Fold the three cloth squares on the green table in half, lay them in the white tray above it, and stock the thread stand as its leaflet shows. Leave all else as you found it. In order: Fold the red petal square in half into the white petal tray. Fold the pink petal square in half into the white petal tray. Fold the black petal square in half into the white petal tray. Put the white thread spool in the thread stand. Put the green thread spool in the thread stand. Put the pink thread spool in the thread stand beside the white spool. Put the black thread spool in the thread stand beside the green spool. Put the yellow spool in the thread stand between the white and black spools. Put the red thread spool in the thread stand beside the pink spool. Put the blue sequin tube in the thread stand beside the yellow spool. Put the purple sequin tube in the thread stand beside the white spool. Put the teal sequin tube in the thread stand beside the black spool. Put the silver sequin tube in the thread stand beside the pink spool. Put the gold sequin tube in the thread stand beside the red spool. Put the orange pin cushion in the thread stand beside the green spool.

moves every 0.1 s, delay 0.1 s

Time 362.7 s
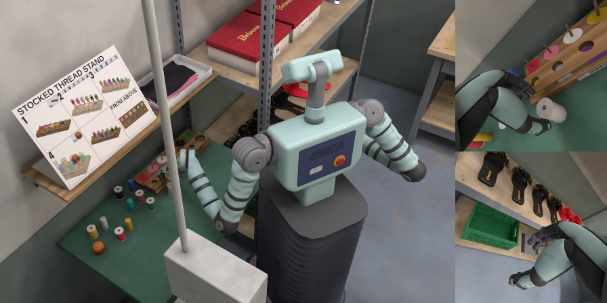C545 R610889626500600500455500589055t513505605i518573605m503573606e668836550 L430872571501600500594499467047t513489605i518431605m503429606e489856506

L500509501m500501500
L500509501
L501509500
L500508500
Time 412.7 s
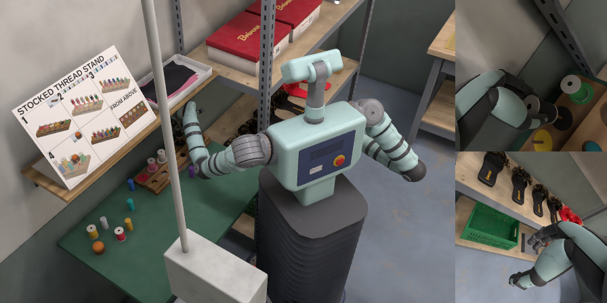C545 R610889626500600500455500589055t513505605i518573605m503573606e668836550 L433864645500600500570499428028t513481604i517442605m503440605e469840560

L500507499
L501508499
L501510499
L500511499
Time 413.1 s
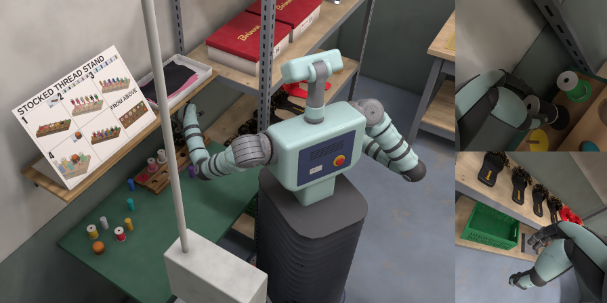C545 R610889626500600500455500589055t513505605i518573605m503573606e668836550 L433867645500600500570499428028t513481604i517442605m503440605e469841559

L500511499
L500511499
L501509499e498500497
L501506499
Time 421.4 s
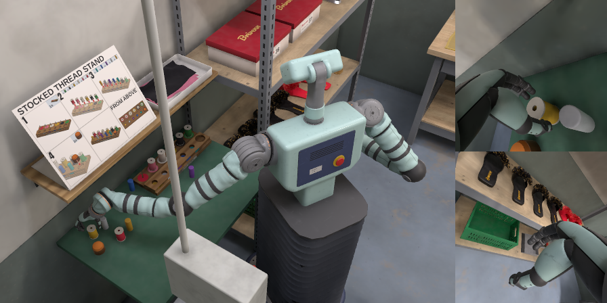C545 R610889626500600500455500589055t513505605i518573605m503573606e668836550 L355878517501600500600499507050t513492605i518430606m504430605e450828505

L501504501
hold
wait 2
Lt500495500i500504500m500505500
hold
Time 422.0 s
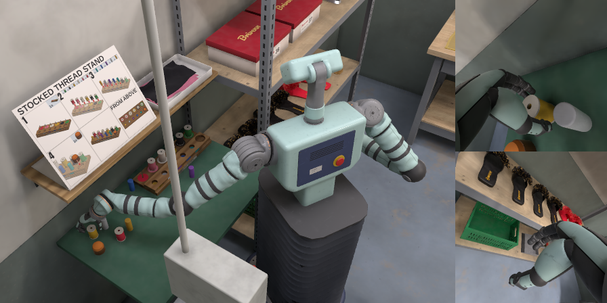C545 R610889626500600500455500589055t513505605i518573605m503573606e668836550 L355880517501600500600499507050t513492605i518430606m504430605e450828506

Lt500495500i500504500m500505500
Lt500496500i500505500m500505500
Lt500496500i500505500m500505500
Lt500496500i500506500m500505500
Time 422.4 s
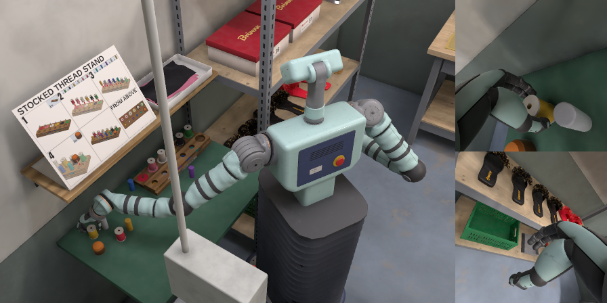C545 R610889626500600500455500589055t513505605i518573605m503573606e668836550 L355880517501600500600499507039t513487605i518435606m504435605e450828506

Lt500496500i500506500m500505500
Lt500496500i500507500m500505500
Lt500498500i500507500m499500500
Lt500497499i500503499m500501499
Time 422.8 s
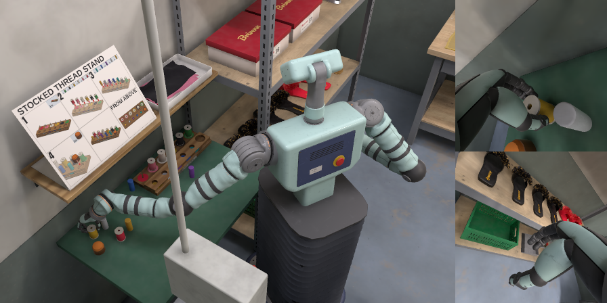C545 R610889626500600500455500589055t513505605i518573605m503573606e668836550 L355880517501600500600499507030t513484605i518442606m504441606e450828506

L501498500t500491498i500504498m500502499
Lt501486497i499507498m500504499
Lt501489498i499506498
hold
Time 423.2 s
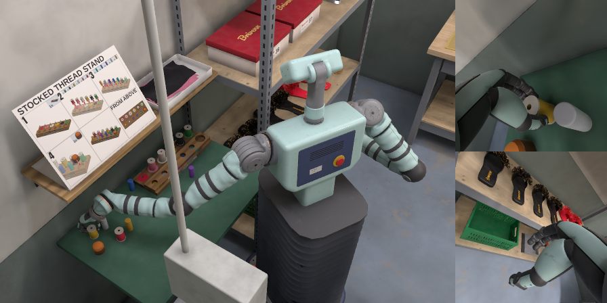C545 R610889626500600500455500589055t513505605i518573605m503573606e668836550 L355880517501600500600499507028t513482604i518443605m503441605e450828506

Li500507498
hold
hold
L501494500
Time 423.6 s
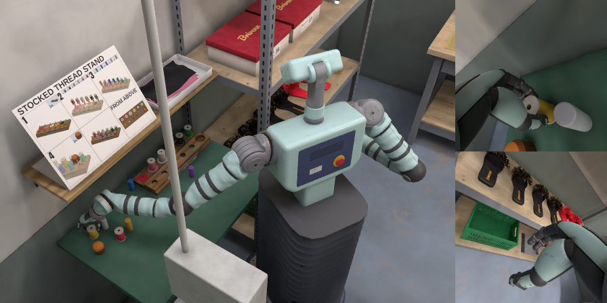C545 R610889626500600500455500589055t513505605i518573605m503573606e668836550 L355880517501600500600499507028t513482604i518443605m503441605e450828506

L501489500
L501482500
L501476500
L501473501
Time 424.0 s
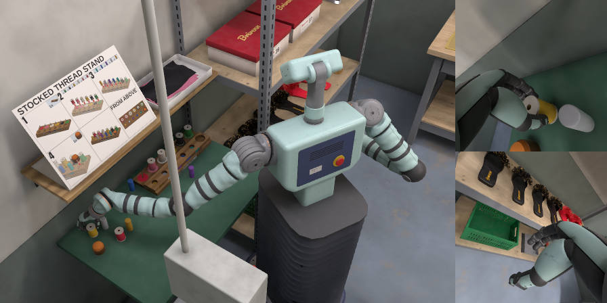C545 R610889626500600500455500589055t513505605i518573605m503573606e668836550 L355876517501600500600499507028t513482604i518443605m503441605e450828504

L501472501
L503473505
L508478511500502500500
L515484521500504500500
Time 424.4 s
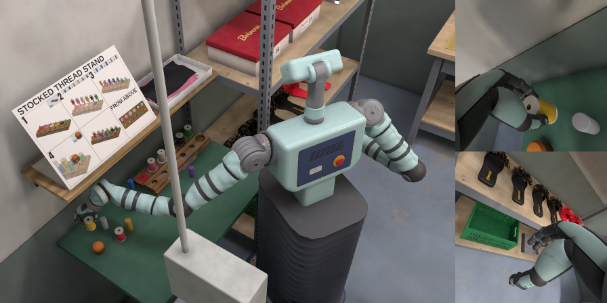C545 R610889626500600500455500589055t513505605i518573605m503573606e668836550 L355865518501600500600499507028t513482604i518443605m503441605e450826502

L522489530500505500500
L526494536500506500500t501488498i499508499m501505499
L528496540500507500500t501487497i499509498
L529496541501507500500t501486497m500505498
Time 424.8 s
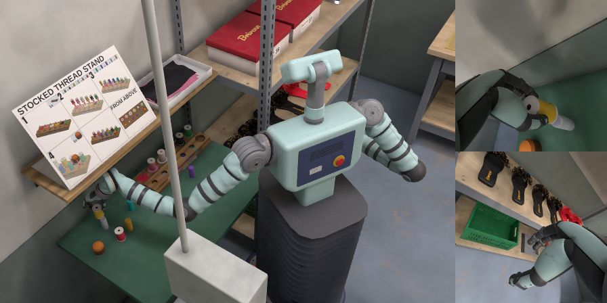C545 R610889626500600500455500589055t513505605i518573605m503573606e668836550 L364861530500600500600500500028t513482604i518443605m503441605e454831502

L529496541501507499500m500505498
L529497541500507499500
L529497541500507499500
L529496541501507499500
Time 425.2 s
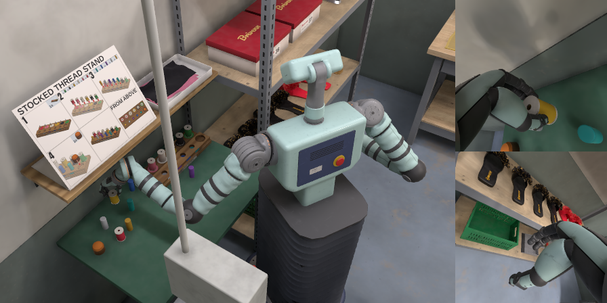C545 R610889626500600500455500589055t513505605i518573605m503573606e668836550 L377860547500600500599500489027t513482604i518443605m503441605e458838505

L529496541501507500500
L528497541500507500500
L527498541500507499500
L526498542500508499500
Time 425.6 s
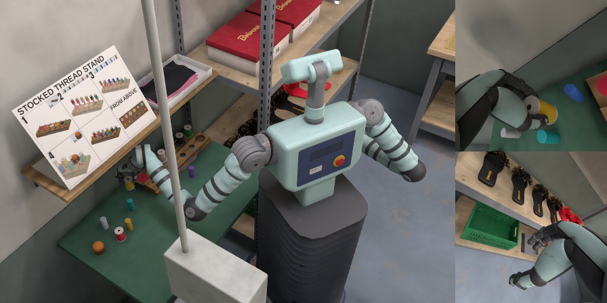C545 R610889626500600500455500589055t513505605i518573605m503573606e668836550 L391859567500600500598500478027t513482604i518443605m503441605e462843514

L526498542500508500500
L526498542501508500500e501504519
L525498542501509500500
L525498541501509499500
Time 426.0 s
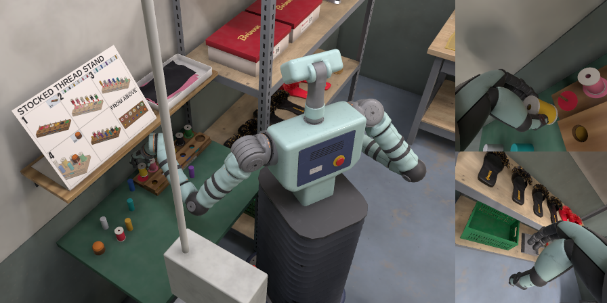C545 R610889626500600500455500589055t513505605i518573605m503573606e668836550 L401859583500600500595500468027t513482604i518443605m503441605e462845520

L525499541500508499500
L525499541500508500500
L525498541501509500500
L521499539501508500500
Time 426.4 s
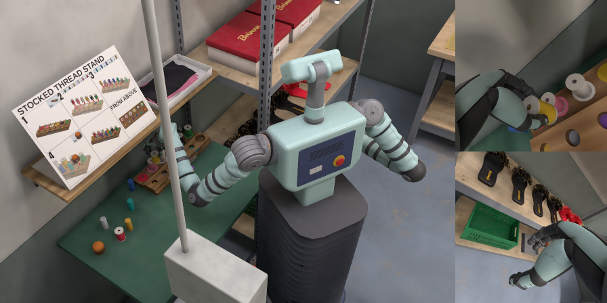C545 R610889626500600500455500589055t513505605i518573605m503573606e668836550 L413859601500600499590499456027t513482604i518443605m503441605e464846531

L517500537500507500500
L513501535500506500500
L508502532501506500500
L506502529501505500500
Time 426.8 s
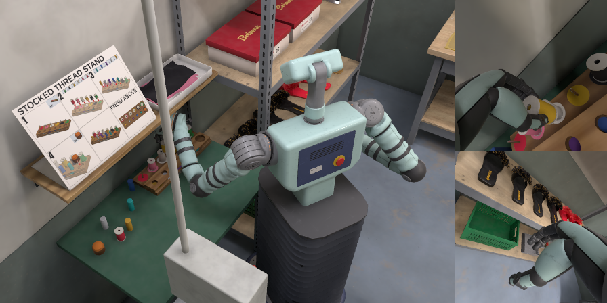C545 R610889626500600500455500589055t513505605i518573605m503573606e668836550 L421860618500600499584499446027t513482604i518443605m503441605e465845542

L505501526501504500500
L504500520501504500500
L503500512
L502499505500501500500
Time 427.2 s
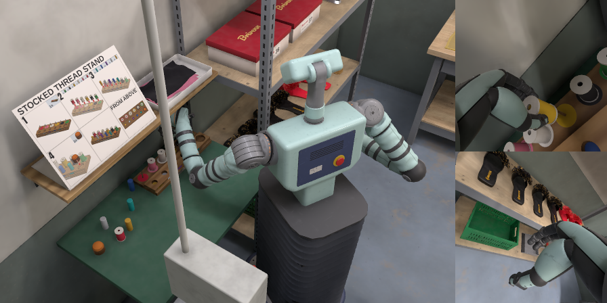C545 R610889626500600500455500589055t513505605i518573605m503573606e668836550 L423861630500600500580500440027t513482604i518443605m503441605e464842550

hold
hold
hold
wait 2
L500498497
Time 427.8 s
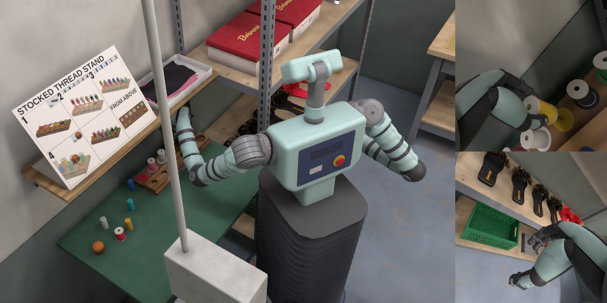C545 R610889626500600500455500589055t513505605i518573605m503573606e668836550 L423861631500600500580499440027t513482604i518443605m503441605e464841551

hold
hold
hold
L500500499
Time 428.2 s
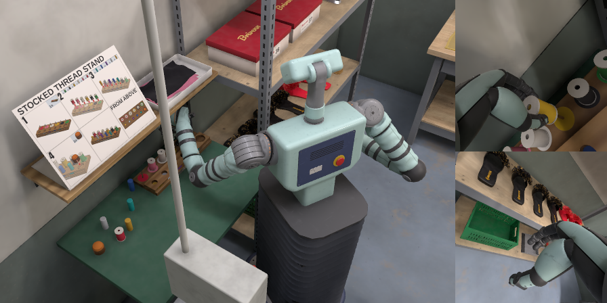C545 R610889626500600500455500589055t513505605i518573605m503573606e668836550 L423861631500600500580500440027t513482604i518443605m503441605e464842550

L500501500
L501503500
L501504500
L500506499
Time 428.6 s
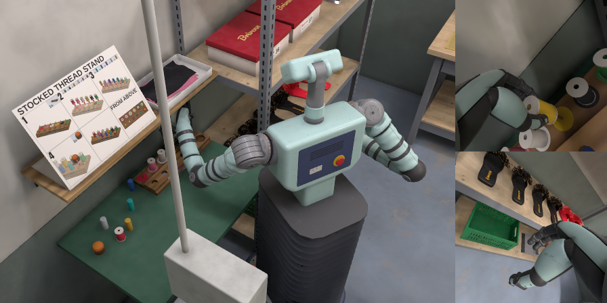C545 R610889626500600500455500589055t513505605i518573605m503573606e668836550 L423863631500600500580500440027t513482604i518443605m503441605e464842550

L500507499
L501507499
L501508499
L501509499
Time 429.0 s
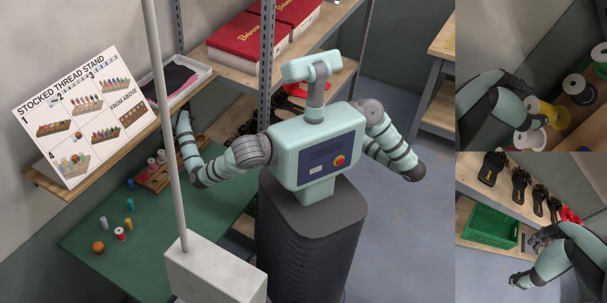C545 R610889626500600500455500589055t513505605i518573605m503573606e668836550 L423867631500600500580499440027t513482604i518443605m503441605e465842549

L501511499
L500511499
L500510499e498500496
L501509499
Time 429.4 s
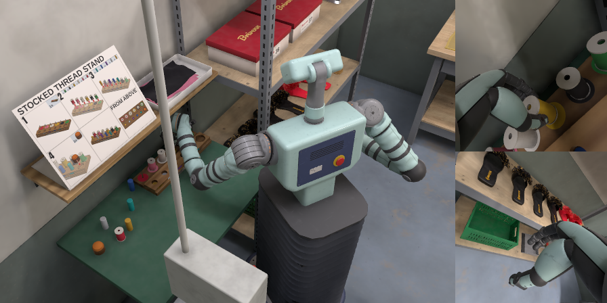C545 R610889626500600500455500589055t513505605i518573605m503573606e668836550 L423872631500600500580499440027t513482604i518443605m503441605e465843548

L501507499
L501504500
hold
L500499499
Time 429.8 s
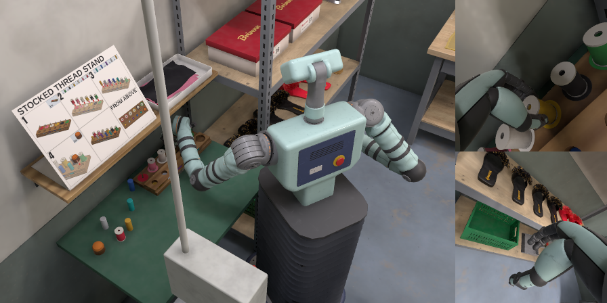C545 R610889626500600500455500589055t513505605i518573605m503573606e668836550 L423875631500600500580500440027t513482604i518443605m503442605e465843547

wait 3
Lt500493499i500504499m500503499
Lt500499500i500501500m500501500
Lt500501500i500499500m500499500
Lt500501500i500498500m500498500
Lt500502500i500498500m500497500
L501499499t500503500i500497500m500497500
Lt500508500i500490500m500492500
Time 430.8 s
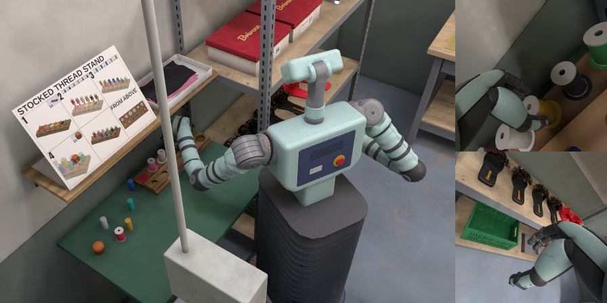C545 R610889626500600500455500589055t513505605i518573605m503573606e668836550 L423876631500600500580499440032t513485605i518441606m503439605e465843547

Li500489500m500491500
Lt500505500
hold
hold
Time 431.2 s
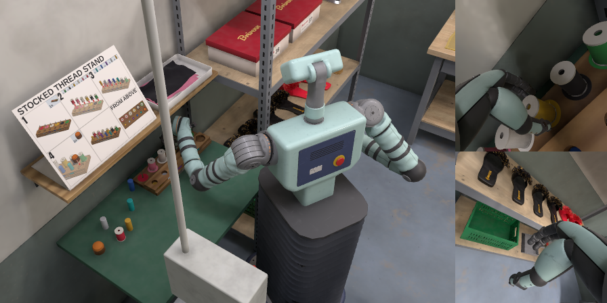C545 R610889626500600500455500589055t513505605i518573605m503573606e668836550 L423876631500600500580499440048t513492605i518431606m503431605e465843547

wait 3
L500495499
L500491499
L500485500
L500480499
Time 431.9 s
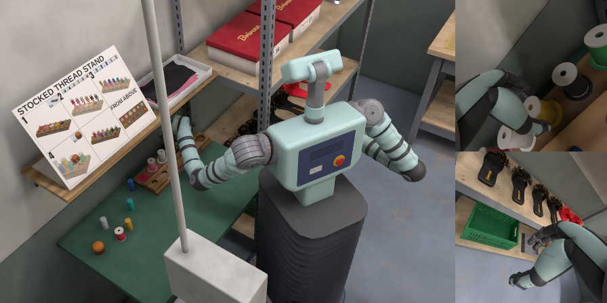C545 R610889626500600500455500589055t513505605i518573605m503573606e668836550 L423874631500600500580499440050t513492605i518430606m503430605e465843548

L499479493500498500500
L497481486500496500500
L493487475500494500500
L489493464500491500500
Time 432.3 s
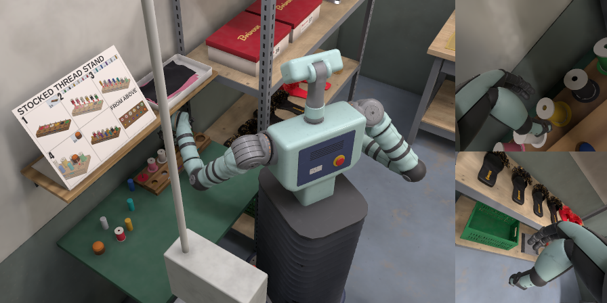C545 R610889626500600500455500589055t513505605i518573605m503573606e668836550 L422866628500600500582500442050t513492605i518430606m503429605e465843547

L487495457500489500500
L486497454500488500500
L486498453499488500500
L486498453499488500500e502504473
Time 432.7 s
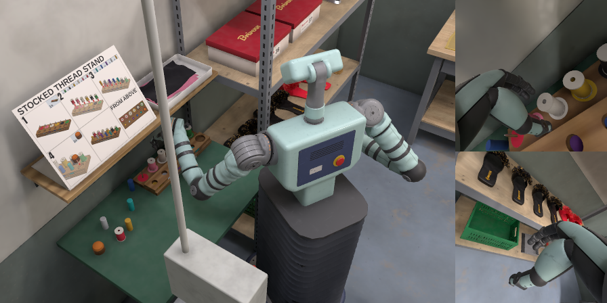C545 R610889626500600500455500589055t513505605i518573605m503573606e668836550 L416865611501600501589500455050t513492605i518429606m503429605e466846537

L486497454500488500500
L486497454500488500500
L486498453499488500500
L486498454499488500500
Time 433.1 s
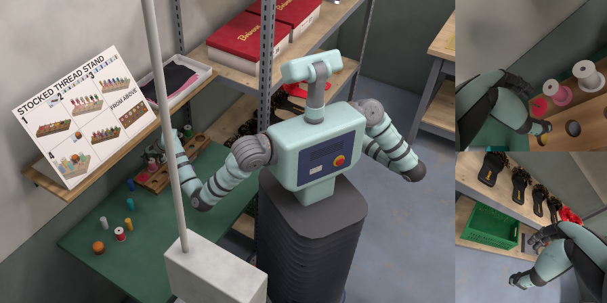C545 R610889626500600500455500589055t513505605i518573605m503573606e668836550 L410864591501600501596499472050t513492605i518429606m503429605e467848525

L486498454499488500500
L486498454499488500500
L485500455499489501500e503497476
L485501455499490501500e502495474
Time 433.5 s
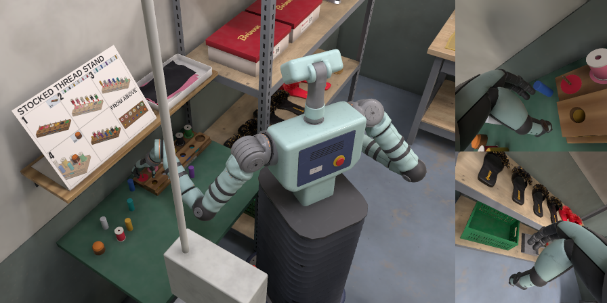C545 R610889626500600500455500589055t513505605i518573605m503573606e668836550 L403864570501600500600499490050t513492605i518429606m503429605e469849515

L486500455500491500500
L486500454500491500500
L486500455500491500500
L485500455499491500500
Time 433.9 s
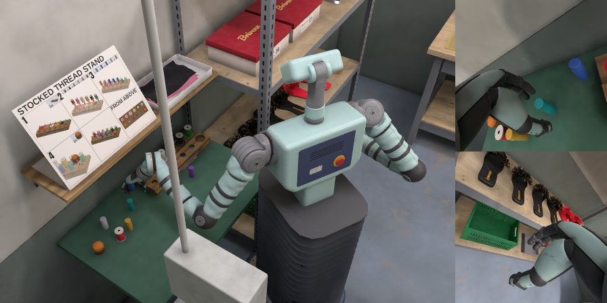C545 R610889626500600500455500589055t513505605i518573605m503573606e668836550 L396865550501600501600499505050t513492605i518429606m503429605e470847504

L485501455499490500500
L486501456499490501500
L487502459499492501500
L488503463500494500500
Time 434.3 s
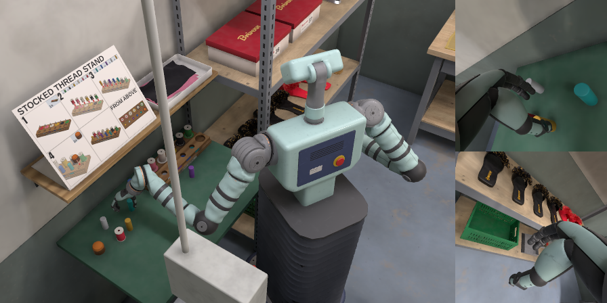C545 R610889626500600500455500589055t513505605i518573605m503573606e668836550 L388866528501600500598499521050t513492605i518429606m503429605e471843495

L490505469500495500500
L492506475
L495504482499498501500
L497502490
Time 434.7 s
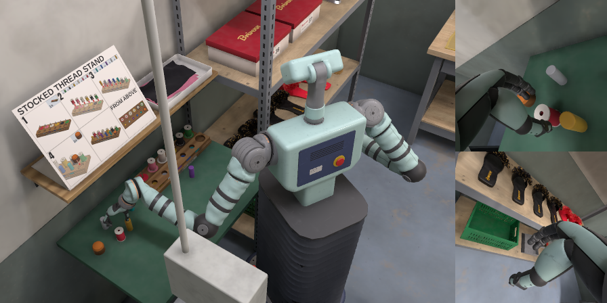C545 R610889626500600500455500589055t513505605i518573605m503573606e668836550 L383868516501600500597499526050t513492605i518429606m503429605e471842491

L499500496500499500500
hold
hold
hold
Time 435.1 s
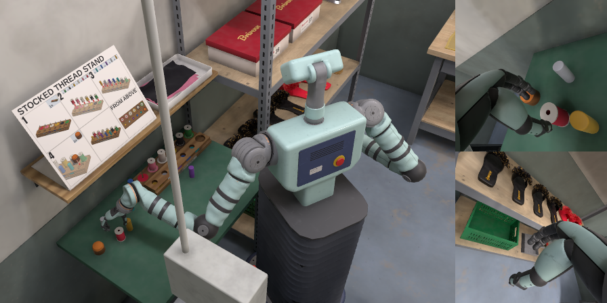C545 R610889626500600500455500589055t513505605i518573605m503573606e668836550 L382869513501600500596499528050t513492605i518429606m503429605e471841490

hold
L501499501
L501499502
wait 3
L501500501
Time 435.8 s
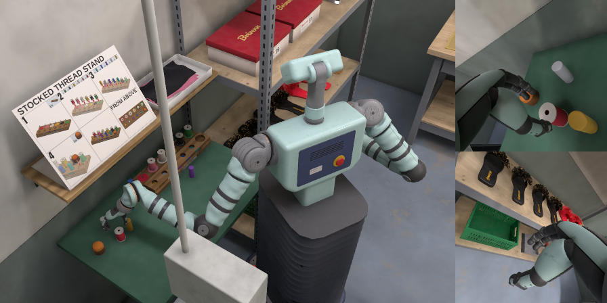C545 R610889626500600500455500589055t513505605i518573605m503573606e668836550 L382869514501600500596499528050t513492605i518429606m503429605e471841491

L501502501
L501506501
L501510501
L501512501
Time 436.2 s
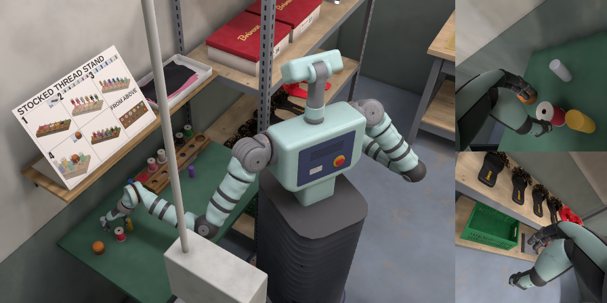C545 R610889626500600500455500589055t513505605i518573605m503573606e668836550 L383872514501600500596499528050t513492605i518429606m503429605e472842491

L501512501e502500498
L501512501
L501511500
L501507500
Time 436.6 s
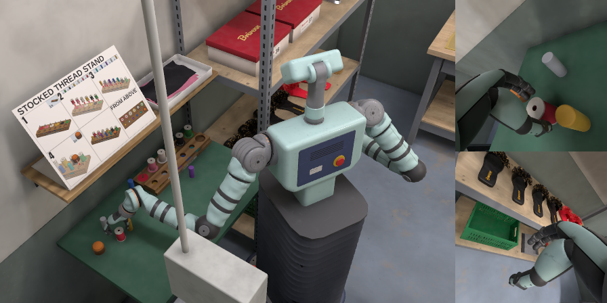C545 R610889626500600500455500589055t513505605i518573605m503573606e668836550 L383878514501600500596499528050t513492605i518429606m503429605e473842491

L501504501
hold
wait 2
Lt500495500i500504500m500505500
hold
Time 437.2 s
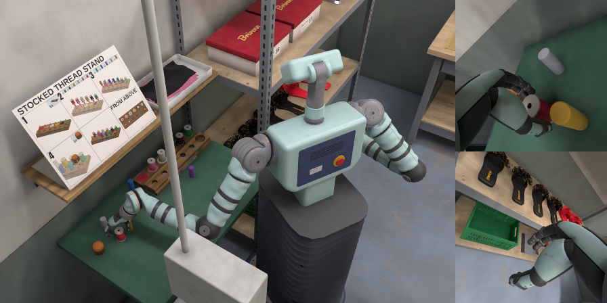C545 R610889626500600500455500589055t513505605i518573605m503573606e668836550 L383880514501600500596499528050t513492605i518429606m503429605e473843491

Lt500495500i500504500m500505500
Lt500496500i500505500m500505500
Lt500496500i500505500m500505500
Lt500496500i500506500m500505500
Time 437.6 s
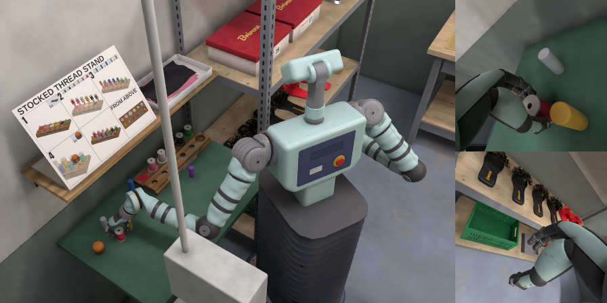C545 R610889626500600500455500589055t513505605i518573605m503573606e668836550 L383880514501600500596499528040t513487605i518434606m503435605e473843491

Lt500496500i500506500m500505500
Lt500496500i500506500m500505500
Lt500498500i500507500m501500500
Lt500497499i500503499m500501499
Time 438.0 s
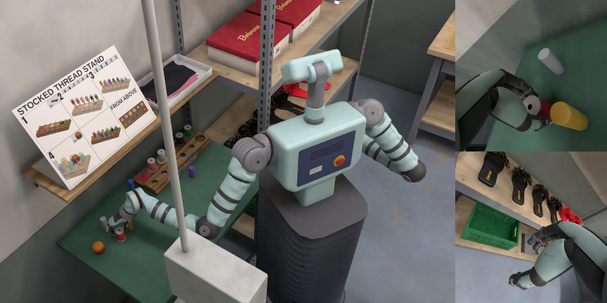C545 R610889626500600500455500589055t513505605i518573605m503573606e668836550 L383880514501600500596499528030t513484605i518441606m503441605e473843491

Lt500491498i500505498m500502499
Lt501486497i500507498m500504499
Lt501489498i500506498m500503499
Lm500504499
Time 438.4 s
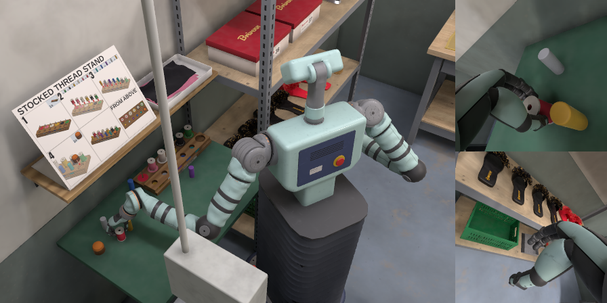C545 R610889626500600500455500589055t513505605i518573605m503573606e668836550 L383880514501600500596499528028t513483604i518442605m503441605e473843491

hold
hold
L500495500
L500490500
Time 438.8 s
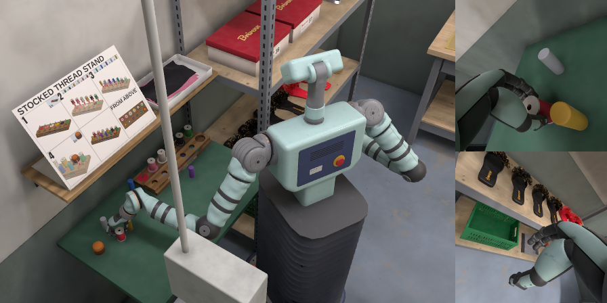C545 R610889626500600500455500589055t513505605i518573605m503573606e668836550 L383880514501600500596499528028t513482604i518442605m503441605e473843491

L501483500
L501477500
L500473501
L500472502
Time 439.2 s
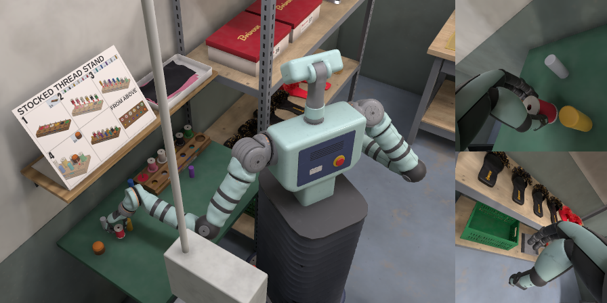C545 R610889626500600500455500589055t513505605i518573605m503573606e668836550 L383874514500600500596499528028t513482604i518442605m503441605e472842490

L501474505500501500500
L502478511500503500500
L504483523500505500500
L506489535500507500500
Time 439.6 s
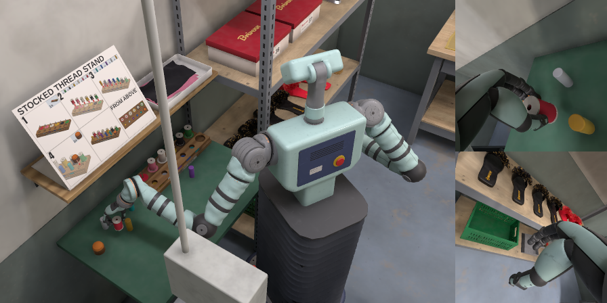C545 R610889626500600500455500589055t513505605i518573605m503573606e668836550 L383863517500600500597499526028t513482604i518442605m503441605e470840491

L507493543500509500500
L507495547500510500500
L507496548500511500500
L508496547500511500500t501488498i499508499m501504499e491501517
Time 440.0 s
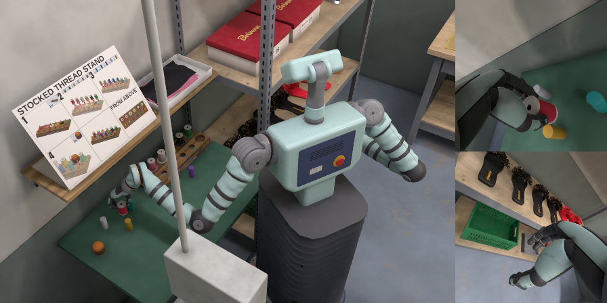C545 R610889626500600500455500589055t513505605i518573605m503573606e668836550 L386860534500600500599500513028t513482604i518442605m503441605e467842498

L508497545500510500500t502487497i499508498e491500517
L507498543501510500500t502486497i499509498m501505499
L506498541501510500500
L506499539500510499500
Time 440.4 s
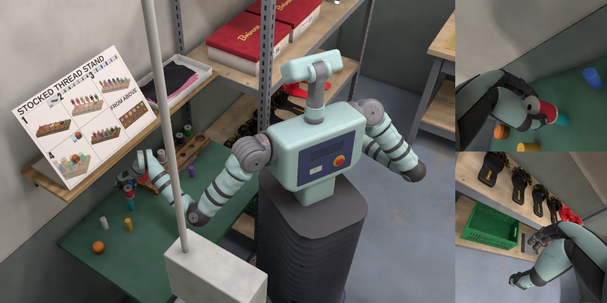C545 R610889626500600500455500589055t513505605i518573605m503573606e668836550 L389860554500600500600500497028t513482604i518443605m504441605e463843506

L505500538500510500500
L505500537501509500500t501488497i499507498
L506500536501509500500t501487497i499508498
L506500536501510500500t501486497i499509498m500505498
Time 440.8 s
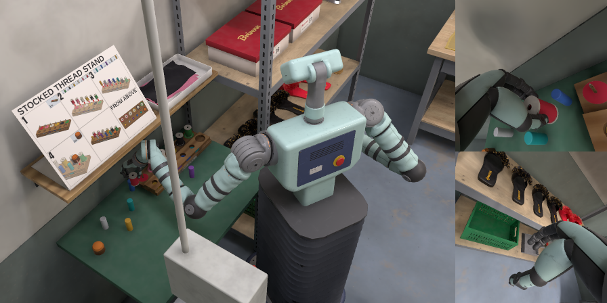C545 R610889626500600500455500589055t513505605i518573605m503573606e668836550 L392860571501600499598499483028t513482604i518443605m504441605e461842515

L505500535501509500500
L505499532500508500500i500509498
L504499523500506500500
L502499514501504500500
